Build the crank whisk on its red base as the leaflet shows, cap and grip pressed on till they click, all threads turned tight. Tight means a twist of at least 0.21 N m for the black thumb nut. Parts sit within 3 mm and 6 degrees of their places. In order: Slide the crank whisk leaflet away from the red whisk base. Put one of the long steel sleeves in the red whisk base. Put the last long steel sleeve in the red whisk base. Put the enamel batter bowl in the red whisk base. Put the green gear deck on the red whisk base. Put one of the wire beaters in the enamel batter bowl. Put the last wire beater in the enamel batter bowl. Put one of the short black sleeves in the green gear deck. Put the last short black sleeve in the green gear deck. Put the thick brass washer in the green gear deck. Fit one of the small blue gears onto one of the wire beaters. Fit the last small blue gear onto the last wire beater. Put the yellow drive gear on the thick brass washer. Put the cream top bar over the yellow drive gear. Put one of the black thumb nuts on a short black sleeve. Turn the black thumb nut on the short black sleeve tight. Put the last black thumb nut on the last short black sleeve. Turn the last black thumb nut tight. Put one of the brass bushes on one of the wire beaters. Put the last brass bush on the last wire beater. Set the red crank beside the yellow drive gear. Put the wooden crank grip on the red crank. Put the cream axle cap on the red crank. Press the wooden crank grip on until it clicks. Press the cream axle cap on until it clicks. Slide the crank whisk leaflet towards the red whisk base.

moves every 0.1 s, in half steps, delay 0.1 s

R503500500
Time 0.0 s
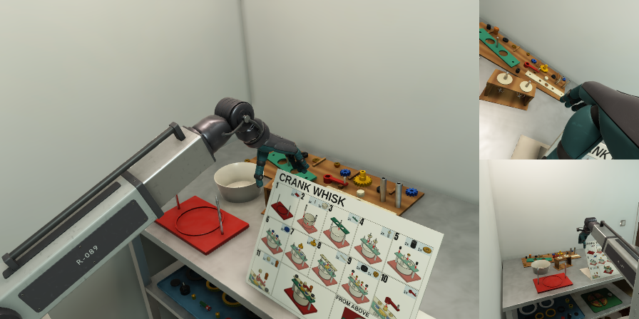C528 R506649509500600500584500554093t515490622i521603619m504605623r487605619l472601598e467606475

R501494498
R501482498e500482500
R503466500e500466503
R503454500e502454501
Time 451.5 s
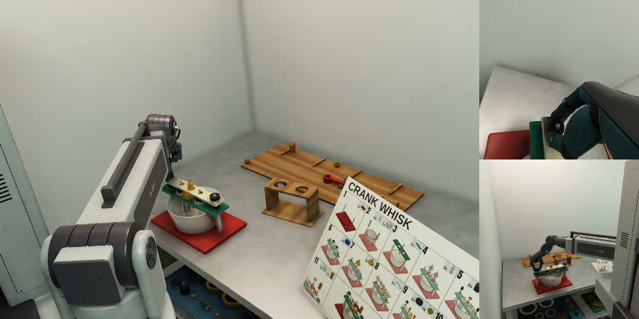C528 R423673566499600500484500599020t514528622i523561623m508564623r492529564l483531556e431623514

R506498499500514500500t503526489i498487496m498483493
R506498499500516500500t504530487i497486495m498481491
R506500499500516500500t505533485i497484494m499479490
R506498499498514499500t506533485
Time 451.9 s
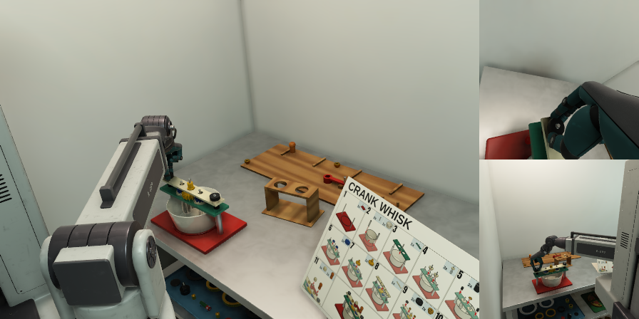C528 R423673566499600500495500600020t512528621i524560622m506565624r492529564l483531556e429623513

R506498499498514499500i497485495m498479490
R506498499500516500500t508533485
R506498499500516500500
R507498498500516500500t511533485m499478490
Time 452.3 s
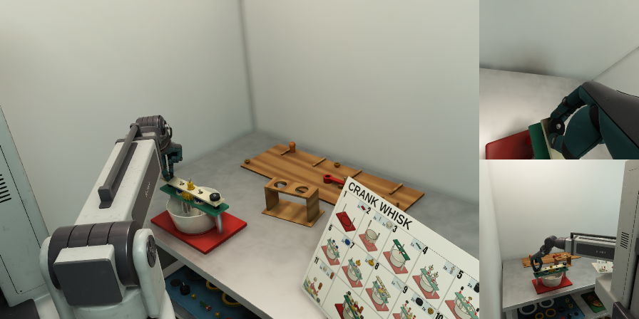C528 R422673566500600500505500600019t510528621i524560622m506565623r492529564l483531556e426623513

R506498499500516500500
R506498499500516500500
R506498499500512500500t513533485i496485495m495477489
R507498498498508499500
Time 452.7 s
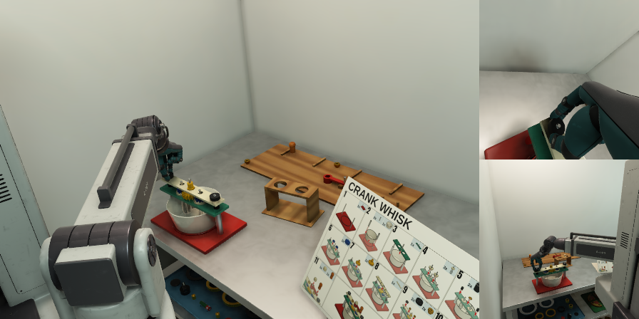C528 R422673566499600500516500599019t509528621i525559622m512565624r492529564l483531556e424623512

R507498498498506499500t515534484m493477488
R507498498500506500500
R503498500500500500500
Rt516534484m493476488
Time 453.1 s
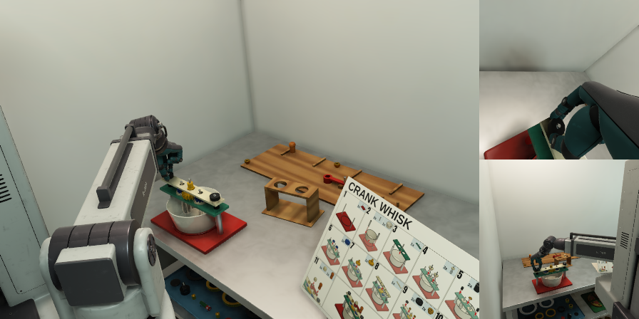C528 R422673566500600500518500598019t509528621i524560622m512565623r492529564l483531556e423623512

Rt517534483m493475488
hold
Rt518535483m498476489
Rt516529488i497488496m498481492
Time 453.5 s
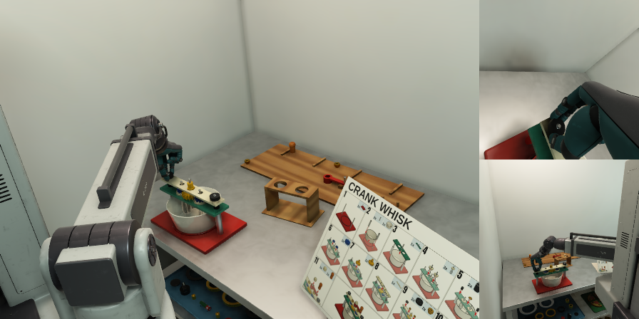C528 R422673566500600500517500599019t510528621i524559622m506565624r492529564l483531556e423623513

R504498498t506511497i499495499m501494498r500500499
R504498495t499500500i500501500m505503501r500500501l501500500
Rt499499500m503503500r499500500l499500500
R503498497m501502500r500500499l499500500
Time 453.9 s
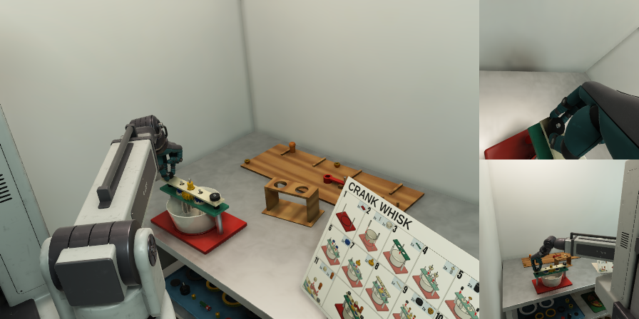C528 R422673566500600500517500599021t510528621i525562623m504566624r493529565l484531556e423623512

R503482497t500498500i499500500r500500499l499500500
R503462497t501497500i499502500m501502500l501500500
R504468498t502494500i499506500m502505499r500500503l501500502
R504486498t504495500i499509500r499501506l501499506
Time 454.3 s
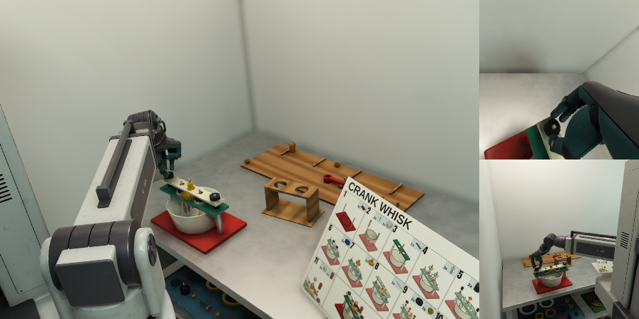C528 R422668565500600500518500598026t510525621i524563623m505568624r493529564l483531556e423620512

R503498500t504498500m501503499l500500510
Rr499502509l499500506
Rt502501500l499502506
Rr500501506l500502507
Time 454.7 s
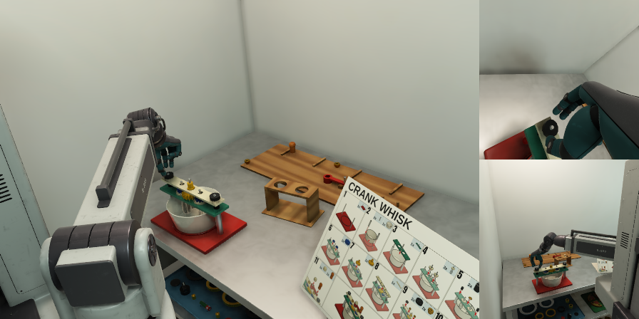C528 R422667565500600500518500598035t514522621i524571623m507572623r492530573l482530564e423618512

R503492500i500501501m500499500r500501504
R504474501t501508499i500498500m500496499r500501501
R514466511t501500501i500501500m500499500r500501500
R533476535500502500500t501503500i500496500m500498500
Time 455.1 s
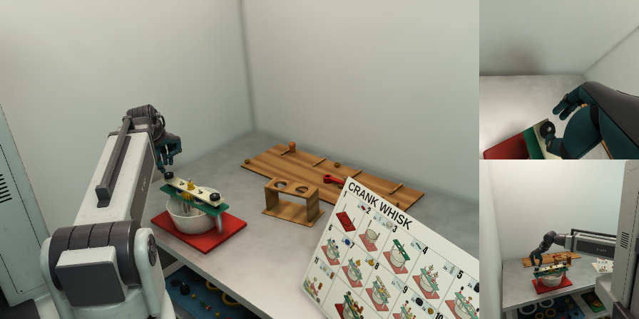C528 R423664566500600500518500598030t515525621i524571623m507570623r492531578l482532570e423617512

R553490559t500498501i500499500m500501500
R564502573502504501500i500499500
R569510577
R569514577503504500500i500501500
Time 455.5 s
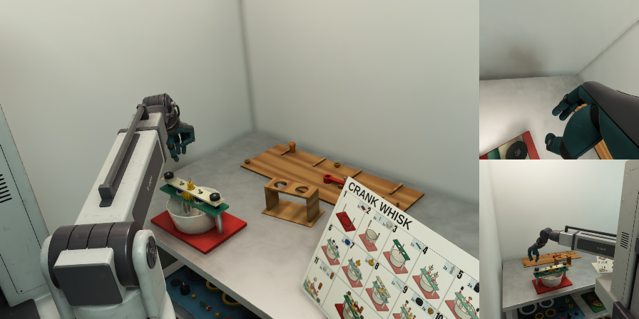C528 R433663579499600500520500598031t515524622i524570623m507571623r492532578l482532570e430614523

R567520576l500500501
R569524574503504500500
R567528573501504498500
R567532573501504498500
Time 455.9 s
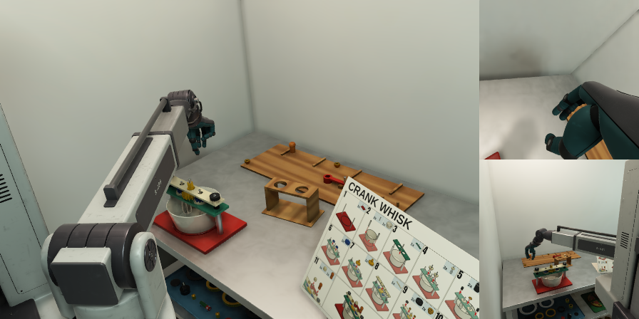C528 R447667595499600501522499597031t515524622i524570623m507571623r492532578l482532570e442617539

R564536573503504500500
R563540572503504500500
R562544569
R561546568504504498500
